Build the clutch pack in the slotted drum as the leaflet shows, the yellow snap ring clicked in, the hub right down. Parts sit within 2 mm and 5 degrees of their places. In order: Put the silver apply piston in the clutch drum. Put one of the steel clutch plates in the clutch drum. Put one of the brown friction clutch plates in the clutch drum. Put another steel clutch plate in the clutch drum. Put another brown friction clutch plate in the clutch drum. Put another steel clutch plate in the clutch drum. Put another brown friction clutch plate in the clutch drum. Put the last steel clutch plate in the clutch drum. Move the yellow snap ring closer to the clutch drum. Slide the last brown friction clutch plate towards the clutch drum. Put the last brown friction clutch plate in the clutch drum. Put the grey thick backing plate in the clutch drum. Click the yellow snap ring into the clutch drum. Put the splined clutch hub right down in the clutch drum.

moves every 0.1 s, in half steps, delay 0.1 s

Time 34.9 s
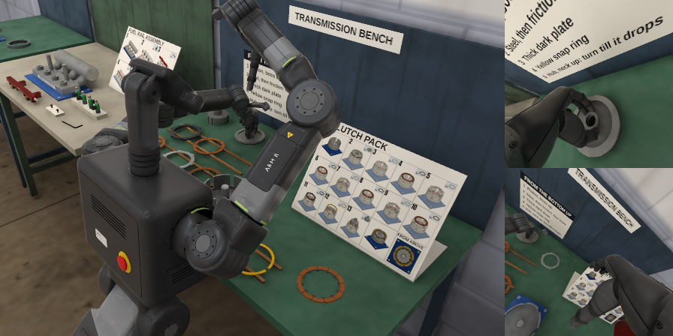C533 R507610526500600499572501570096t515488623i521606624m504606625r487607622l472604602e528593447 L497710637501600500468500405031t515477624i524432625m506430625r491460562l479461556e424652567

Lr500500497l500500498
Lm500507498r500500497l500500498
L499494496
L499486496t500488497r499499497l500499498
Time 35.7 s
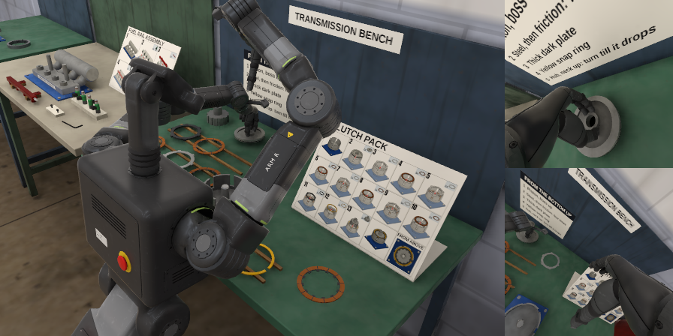C533 R507610526500600499572501570096t515488623i521606624m504606625r487607622l472604602e528593447 L496704633500600500462500407031t515477624i524433626m506430626r490459557l478459551e419649569

L489466433500534500500m500510497r500498499
L489474423500538500500e436486506
L489474420500540500500
L489474420500542500500
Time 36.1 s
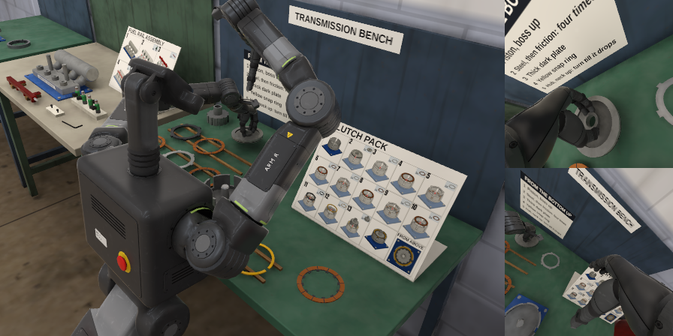C533 R507610526500600499572501570096t515488623i521606624m504606625r487607622l472604602e528593447 L494699619500600501440501420030t515477624i524433625m507431626r490458556l478458551e405646570

L489474420498542501500
L488474421498542501500
L489474420497542500500
L489474420499542498500
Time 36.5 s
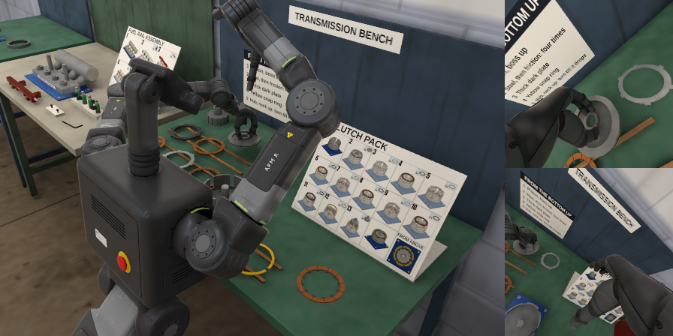C533 R507610526500600499572501570096t515488623i521606624m504606625r487607622l472604602e528593447 L491694603500600500419500441030t515477624i525433625m507431626r490457556l478458551e395646569

L489474420500542500500
L488474421500540500500e468492494
L489474420498540501500e476490495
L489474420498542501500
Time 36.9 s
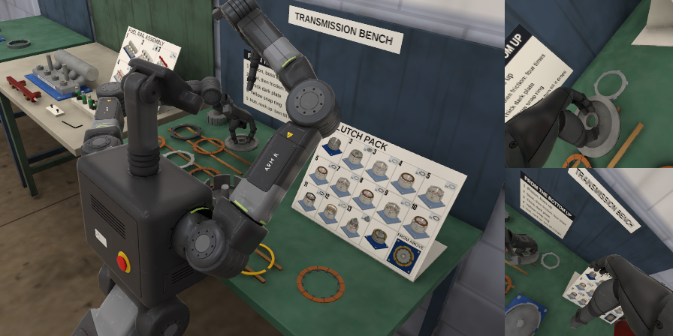C533 R507610526500600499572501570096t515488623i521606624m504606625r487607622l472604602e528593447 L489690588500600500406500466030t515477624i525433625m507431626r490457556l478458551e389645568

L489474420498542501500
L488474421499542498500
L489474420499540498500
L488476421498540501500
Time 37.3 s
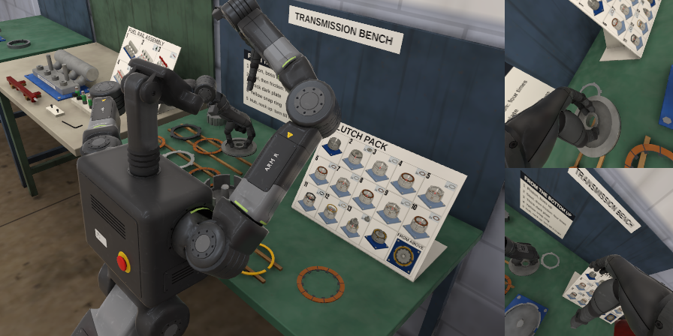C533 R507610526500600499572501570096t515488623i521606624m504606625r487607622l472604602e528593447 L487685572501600500400501495030t515477624i525433625m507431626r490457556l478458551e385645567

L489476420498540501500
L489476420500542500500
L489478420500542500500e503492500
L489480420498540501500e504494502
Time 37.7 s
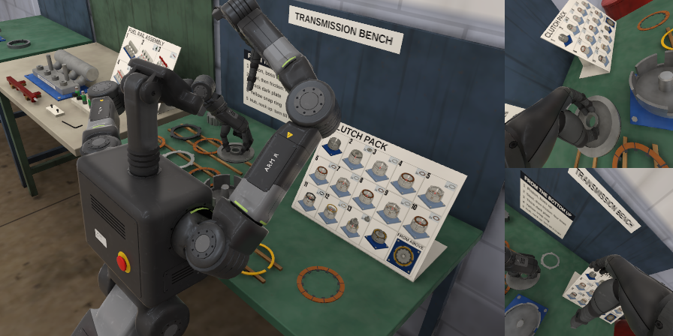C533 R507610526500600499572501570096t515488623i521606624m504606625r487607622l472604602e528593447 L485681556500600500403500524030t515477624i525433625m507431626r490457556l478458551e385644567

L489482420498540501500e510494503
L488486418498540501500e512496503
L488488418500540500500
L487490417500540500500
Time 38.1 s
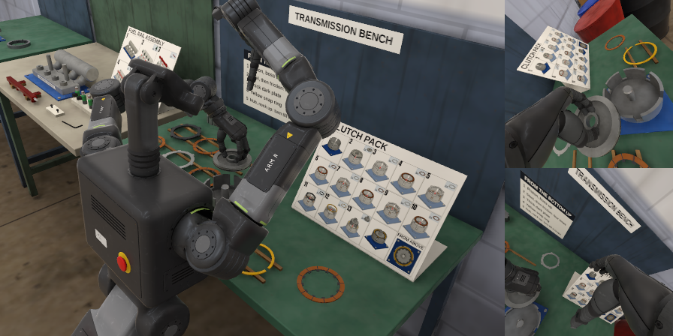C533 R507610526500600499572501570096t515488623i521606624m504606625r487607622l472604602e528593447 L482679540500600500414500551030t515477624i525433625m507431626r490457556l478458551e388643568

L488490418498540501500
L489490423497538500500
L490492427497536500500t502483496i498508498m499510496
L491498439500530500500
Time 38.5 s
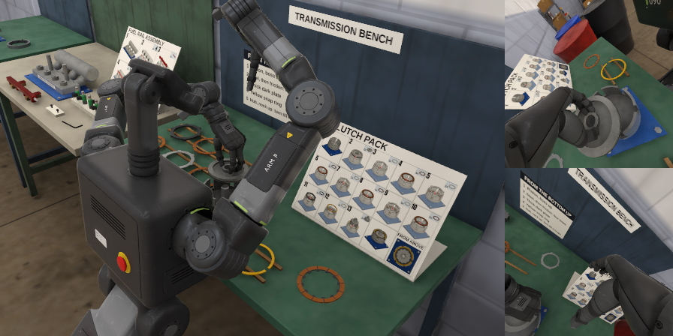C533 R507610526500600499572501570096t515488623i521606624m504606625r487607622l472604602e528593447 L480678524500600499431501572030t515477624i524433625m506431626r490457556l478458551e394643569

L492502450500524500500
L496508468500516500500
L499510483500508500500
L500506493e500496500
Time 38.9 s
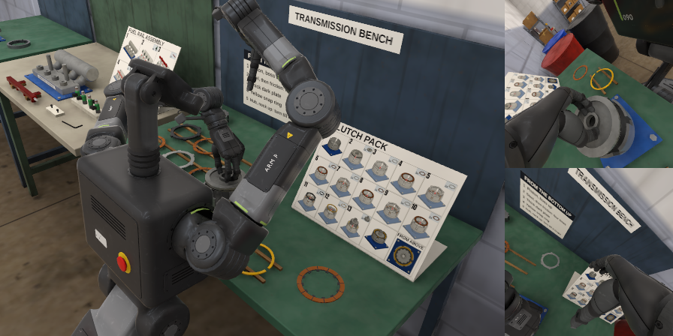C533 R507610526500600499572501570096t515488623i521606624m504606625r487607622l472604602e528593447 L479680517500600499440501580030t515477624i524433625m506431625r490457556l478458551e398644569

L499500496
hold
hold
hold
L496506495
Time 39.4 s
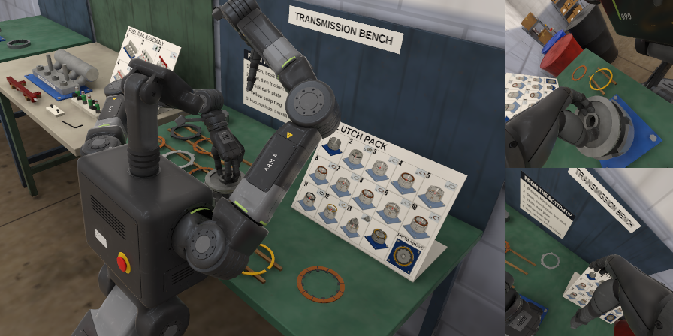C533 R507610526500600499572501570096t515488623i521606624m504606625r487607622l472604602e528593447 L479680517500600499440501580030t515477624i524433625m506431625r490457556l478458551e397643569

L494514492502500499500
L495516494
L498514497
L500518497
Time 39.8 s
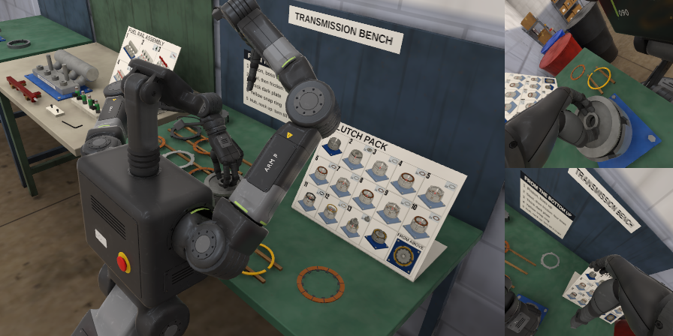C533 R507610526500600499572501570096t515488623i521606624m504606625r487607622l472604602e528593447 L478684517500600500440500580030t515477624i524433625m506431625r490457556l478458551e396645569

L500526497
L500542497t500483496m501510496
L499552496
L498546497
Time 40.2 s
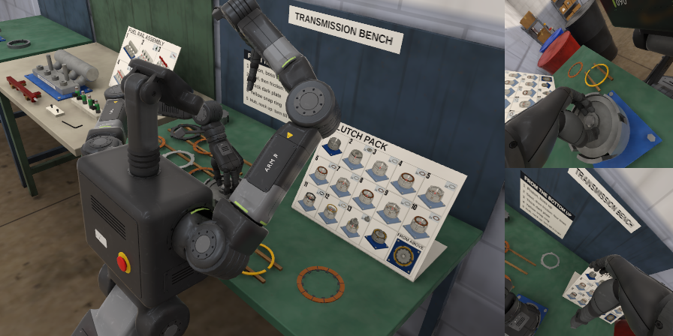C533 R507610526500600499572501570096t515488623i521606624m504606625r487607622l472604602e528593447 L478692517500600500440500580030t515477624i524433625m507431625r490457556l478458551e396649569

L499528498
L500512497
hold
hold
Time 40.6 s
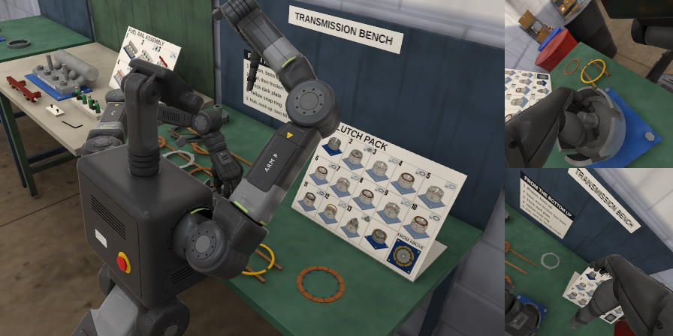C533 R507610526500600499572501570096t515488623i521606624m504606625r487607622l472604602e528593447 L478697517500600500440500580030t514477624i524434625m507431625r490457556l478458551e396651569

hold
Lt501491498i499503499m500505498
Lt501500500i500501500m500501500
Lt500501500i500499500m500499500
Lt500501500i500498500m500498500
L499498498t499501500i500497500m500498500
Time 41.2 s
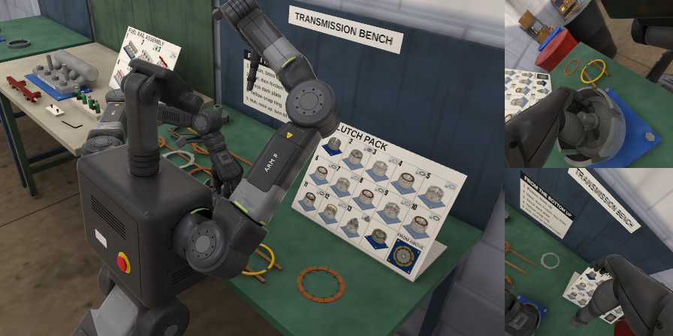C533 R507610526500600499572501570096t515488623i521606624m504606625r487607622l472604602e528593447 L478697517500600500440501580033t515479624i524432626m507430626r490457556l478458551e396651569

Lt500502500i500497500m500497500
Lt500507500i500491500m500493500r500500503l500501503
Lt500506500r500501504
Lt500503500r500502507l501502506
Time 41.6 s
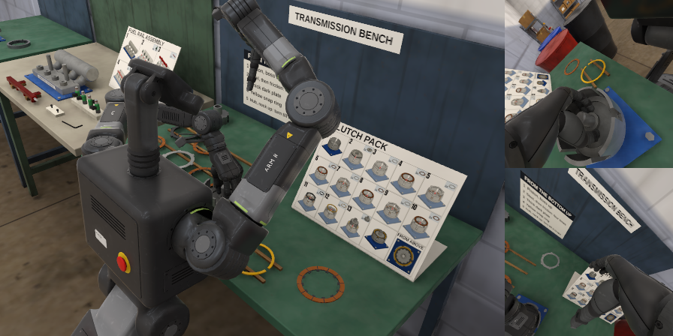C533 R507610526500600499572501570096t515488623i521606624m504606625r487607622l472604602e528593447 L478697517500600500440501580043t515483624i524426626m507424626r490458558l478459552e396651569

Ll500501503
Li500499500r500500503l500500503
Lr500500502l500500502
L500494497m499500500r500500502
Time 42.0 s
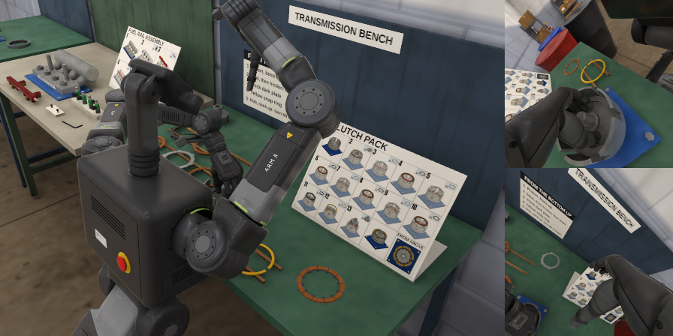C533 R507610526500600499572501570096t515488623i521606624m504606625r487607622l472604602e528593447 L478697517500600500440500580048t514485624i524422625m507422625r490459564l478460557e396651569

L500486497
L500468497r500500502l500500501
L500450497e504474499
L500440497e504468499
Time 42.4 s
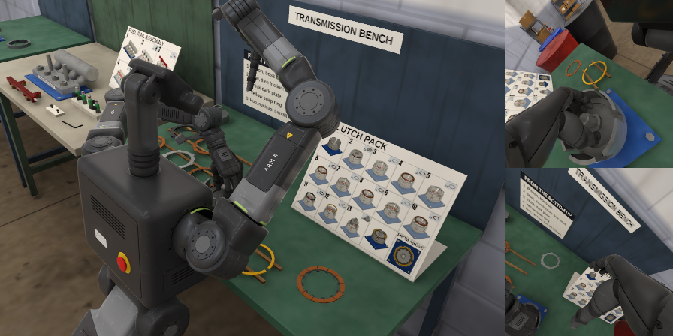C533 R507610526500600499572501570096t515488623i521606624m504606625r487607622l472604602e528593447 L478691517500600500440501580048t514485624i524422625m506422626r490459566l478460559e396648569

L500442497l501501501
L500452497
L500466497
L500482497
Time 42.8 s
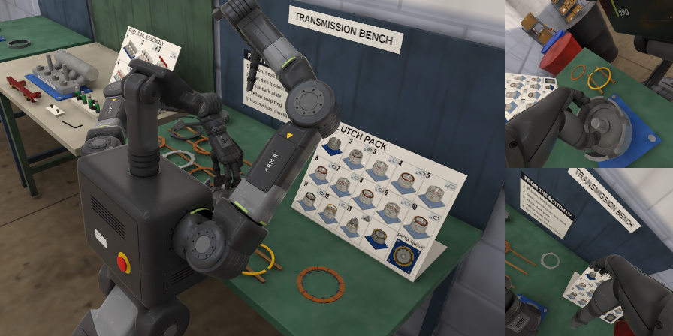C533 R507610526500600499572501570096t515488623i521606624m504606625r487607622l472604602e528593447 L478682517501600500440501580048t514485624i524422625m506422626r490459566l479461560e397644569

hold
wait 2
Lt500501500i499498500m500501499
Lt501507501i498492501m500511495
Lt500516501i495482501m499526480
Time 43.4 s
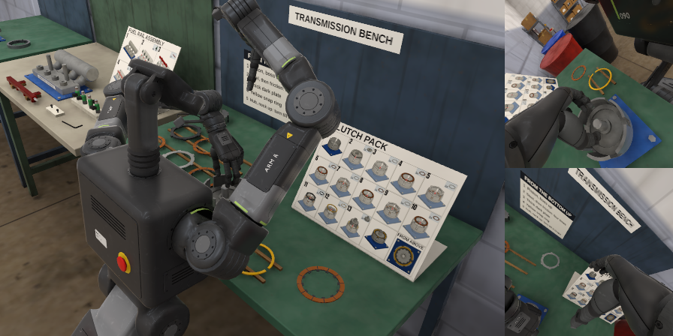C533 R507610526500600499572501570096t515488623i521606624m504606625r487607622l472604602e528593447 L478681517500600500440500580049t515486625i523419626m506424624r490459566l479461560e397644569

Lt500523499i494477499m500532462
Lt500521498i493481497m500522457
Lm501509470
Lm501502489
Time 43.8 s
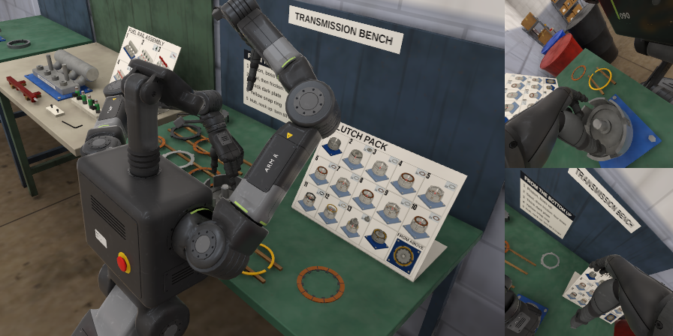C533 R507610526500600499572501570096t515488623i521606624m504606625r487607622l472604602e528593447 L478681517500600500440500580070t515511623i516395624m506456579r490459566l479461560e397644569

Lm500500496
Lm500500498
L497498502t500490502i500505502
L490498510t500485502i500511502
L479500529500498500500t500485501i500511502
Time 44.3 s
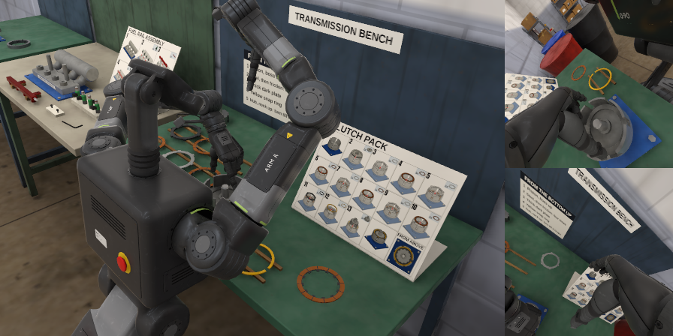C533 R507610526500600499572501570096t515488623i521606624m504606625r487607622l472604602e528593447 L478681517500600500440500580066t515507624i515397625m506456575r490459566l479461560e395644569

L465500549500496500500t500490500i500512500
L453502571500492500500t500491499i500510499
L445504582501492502500t500490500i500510500
L441508590501492502500t500495500i500505500e416508476
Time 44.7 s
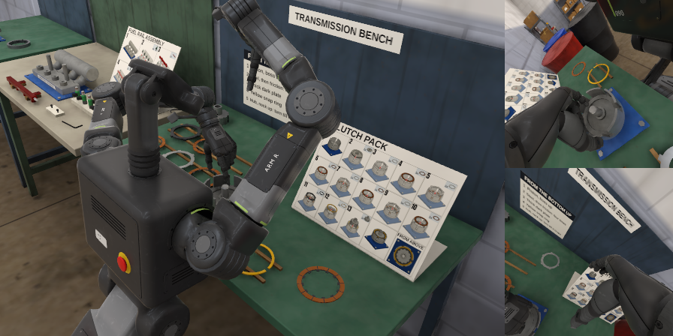C533 R507610526500600499572501570096t515488623i521606624m504606625r487607622l472604602e528593447 L470682529501600499437501578043t515492624i515413625m506456574r490459566l479461560e381647566

L439510592501492502500t500496500i500505500e424504473
L439516592500492500500t500498500i500504500e433506471
L442520589500492500500t500497500i500504500
L442526589501492502500t501480497i501520497m500500498r500500498l500500498
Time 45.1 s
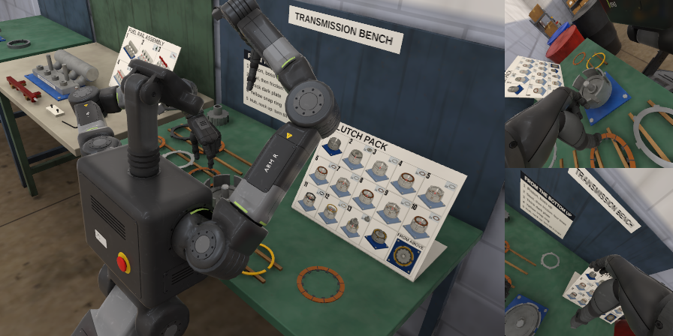C533 R507610526500600499572501570096t515488623i521606624m504606625r487607622l472604602e528593447 L458685548501600499433501574034t515487625i515419625m506456574r490459566l479461560e367648560

L442528589501492502500t500498500i500504500m501500500r500501500l500499500
L442528589501492502500t500503500i500497500m500500501l500500501
L442528589501492502500m500500501r500500501l500500501
L441526588501492502500
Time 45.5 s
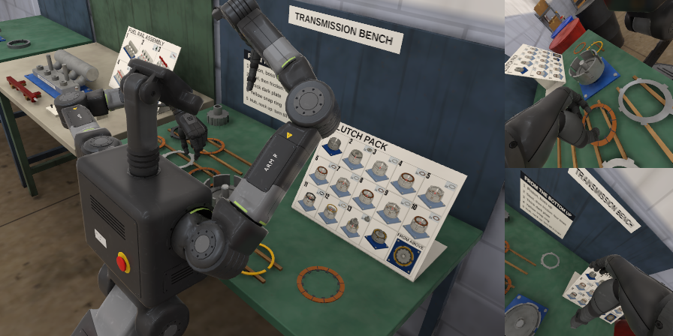C533 R507610526500600499572501570096t515488623i521606624m504606625r487607622l472604602e528593447 L446691567501600499429501570028t515483624i515424625m506457574r490460566l479461560e360649557

L443526586501492502500
L450528576501494502500
L460530560501494502500
L475528539
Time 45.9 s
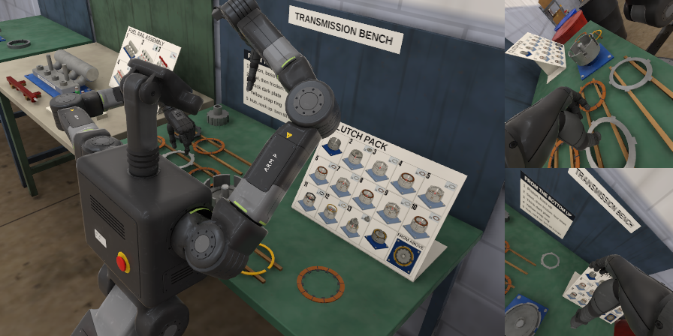C533 R506610526500600499572501570096t515488623i521606624m504606625r487607622l472604602e528593447 L434697584500600499425501566032t515485624i515421625m506457574r490460566l479461560e359650556

L487524520
L496516505
hold
hold
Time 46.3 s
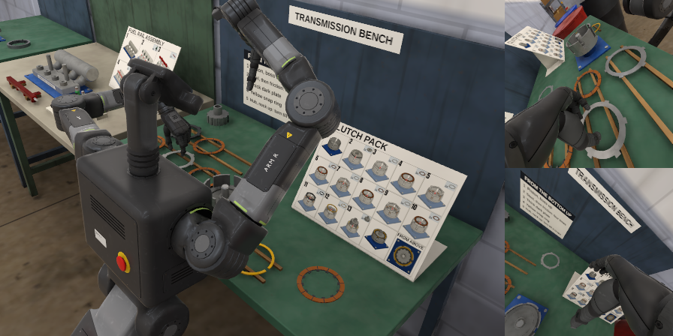C533 R507610526500600499572501570096t515488623i521606624m504606625r487607622l472604602e528593447 L432702588500600499424500566032t515485624i515421625m506457574r490460566l479461560e360651556

hold
L500506500
L500518503502500499500
L498532504
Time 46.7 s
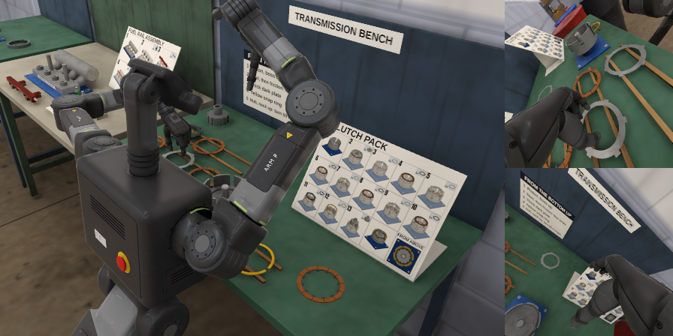C533 R507610526500600499572501570096t515488623i521606624m504606625r487607622l472604602e528593447 L432704589500600500424500566032t515485624i515421625m506457574r490460566l479461560e360651556

L500540503
L500534500
L499522498
L499508498
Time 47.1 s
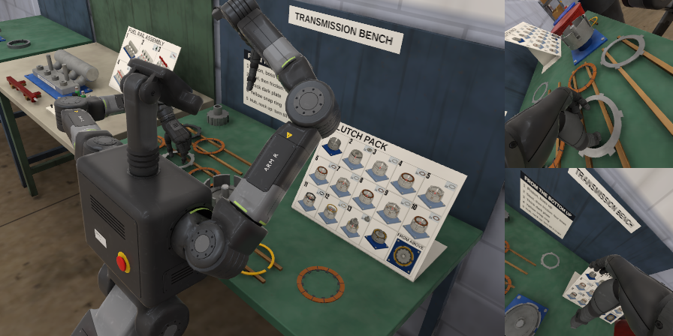C533 R507610526500600499572501570096t515488623i521606624m504606625r487607622l472604602e528593447 L431711589500600500425500566032t515485624i515421625m506457574r490460566l479461560e360652556

hold
L500498497
hold
Lt500505500i506491500m499505493r500503492l501501495
Lt496521500i505491502m499503490
Lt496523499i508480499
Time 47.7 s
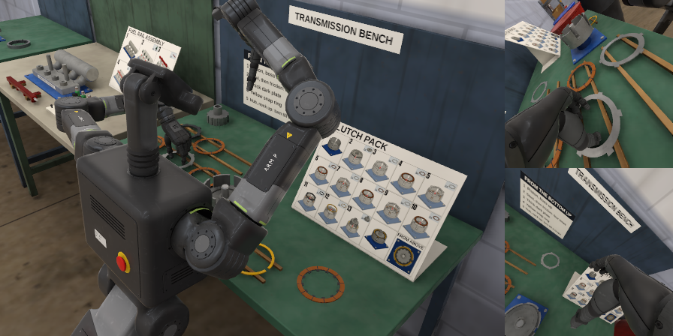C533 R507610526500600499572501570096t515488623i521606624m504606625r487607622l472604602e528593447 L431711589500600500424500566035t515488624i518417625m506459571r490461563l479461557e360652556

Lt496523497i509479497
Lt496529491
Lt496535487
Li500478496
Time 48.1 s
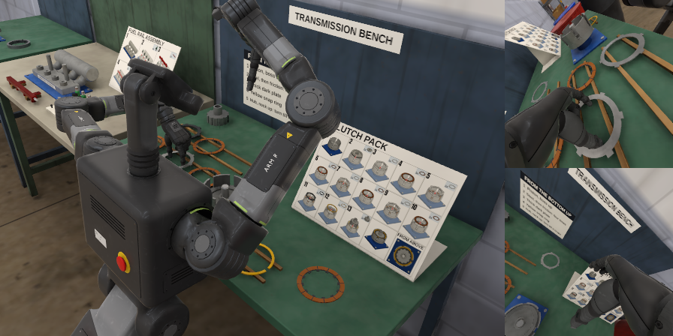C533 R507610526500600499572501570096t515488623i521606624m504606625r487607622l472604602e528593447 L431711589500600500424500565044t512496626i525414627m505460564r490463559l479462554e360652556

Li495478496
Lt494530488i491478496
Lt490524490i490478496
hold
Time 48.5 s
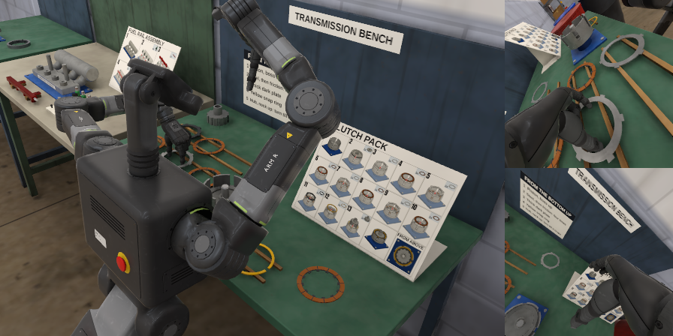C533 R506610526500600499572501570096t515488623i521606624m504606625r487607622l472604602e528593447 L431711589501600499425501566047t510501625i518420627m505460564r490463559l479462554e360652556

hold
hold
L504490499
L508478497
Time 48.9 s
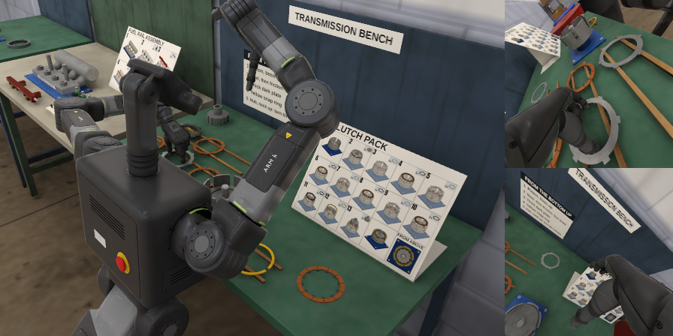C533 R506610526500600499572500570096t515488623i521606624m504606625r487607622l472604602e528593447 L431711589500600499425501566046t504501624i515420626m505460564r490463559l479462554e360652556

L515460484503500500500
L525448463501502502500
L537444439500506500500
L549446420500508500500
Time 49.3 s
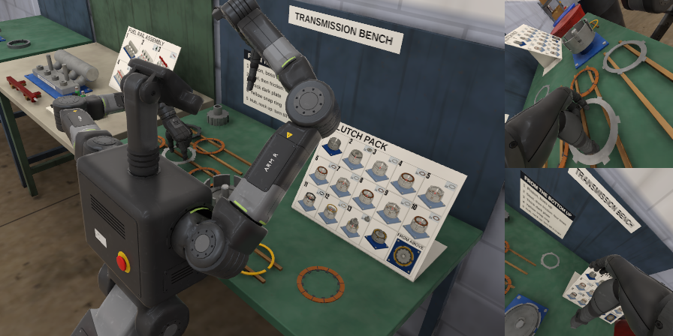C533 R507610526500600499572501570096t515488623i521606624m504606625r487607622l472604602e528593447 L435703585500600500425500567047t504501624i513420626m505460564r490463559l479462554e359651556

L555448410500510500500e504488505
L557450409500510500500
L555450410499508498500
L557452409499508498500
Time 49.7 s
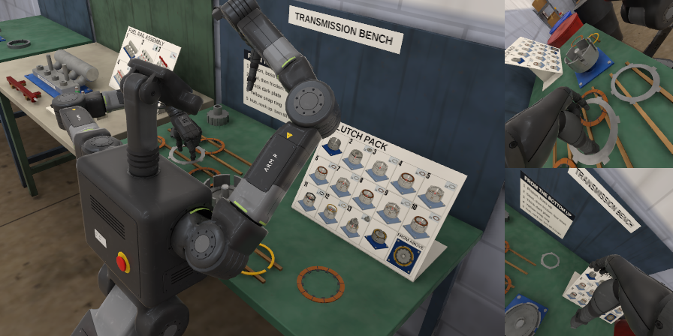C533 R507610526500600499572501570096t515488623i521606624m504606625r487607622l472604602e528593447 L446694567500600501430499572047t504501624i513420626m505460564r490463559l479462554e362649557

L555452408499510498500
L555456408498510501500
L559462405500510500500e552486526
L560472404499510498500e559482525
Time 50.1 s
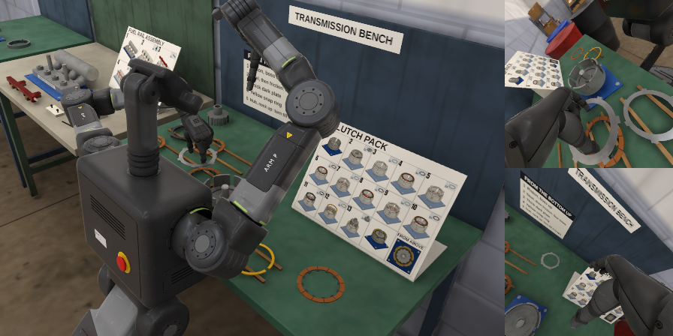C533 R507610526500600499572501570096t515488623i521606624m504606625r487607622l472604602e528593447 L457685549499600500435500576047t504501624i513420626m505460564r490463559l479462554e371648562

L559482402499510498500
L559490402497508500500
L557492406500508500500
L553494414500508500500
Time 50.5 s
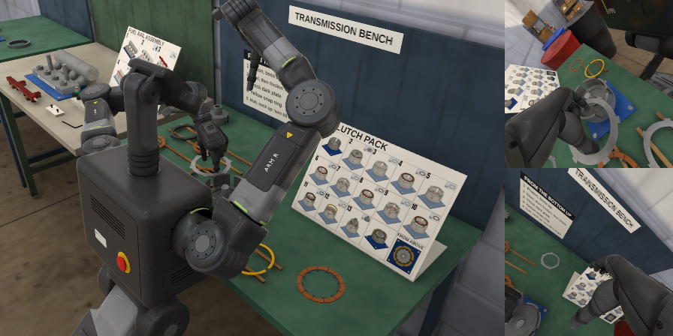C533 R507610526500600499572501570096t515488623i521606624m504606625r487607622l472604602e528593447 L469682529500600499440500580047t504501624i513420626m505460564r490463559l479462554e386645568

L544498426499508498500
L532504443e552492506
L518510464
L508512481
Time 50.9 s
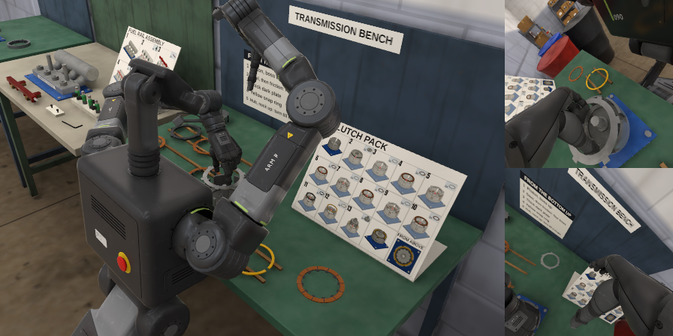C533 R507610526500600499572501570096t515488623i521606624m504606625r487607622l472604602e528593447 L478682516500600499444500583047t504501624i513420626m505460564r490463559l479462554e398644569

L504506492500502500500
hold
hold
hold
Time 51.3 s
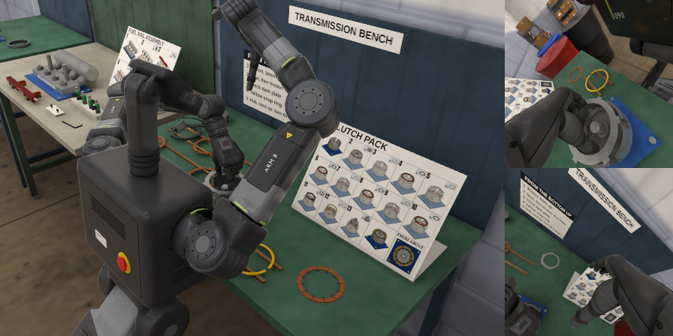C533 R507610526500600499572501570096t515488623i521606624m504606625r487607622l472604602e528593447 L479684515500600499444500583047t504501624i513420626m505460564r490463559l479462554e399645569

hold
hold
L498504497498502497500
L496512498496502495500
L496518498496502495500
